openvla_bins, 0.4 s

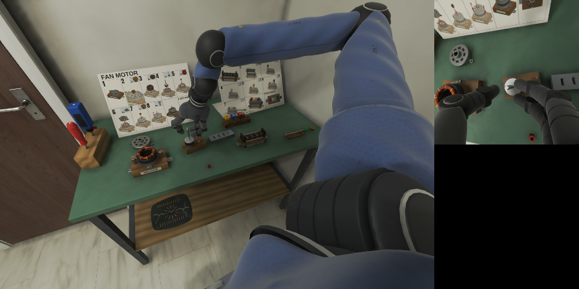R -124 -57 724, -33 48 81, 92 -3 39, 25, tips 0 -24 176, 15 23 178, -15 24 178. Base. Camera 570, 0 -73 -69

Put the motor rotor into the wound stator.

128 128 128 128 128 128 23 128 129 130 128 125 129 128 126 129 128 128 128
